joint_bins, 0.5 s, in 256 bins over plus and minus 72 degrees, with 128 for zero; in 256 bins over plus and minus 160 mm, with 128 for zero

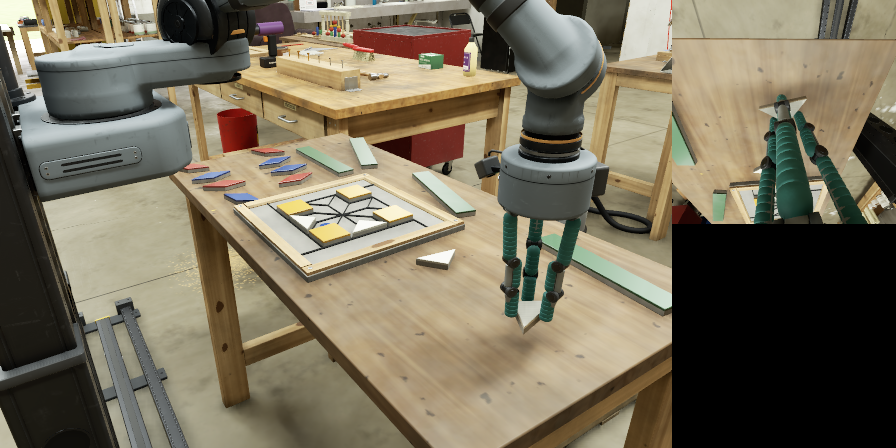R joints 8 50 63 72 -13 52 -25, 463 -413 66, 1 0 -100, -73 -68 0, 32. Torso joints 878. Base. Camera -17 -776 451, 44 79 -43, 86 -50 -4

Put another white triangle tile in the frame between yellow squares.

102 141 114 161 134 106 117 57 128 128 128 128
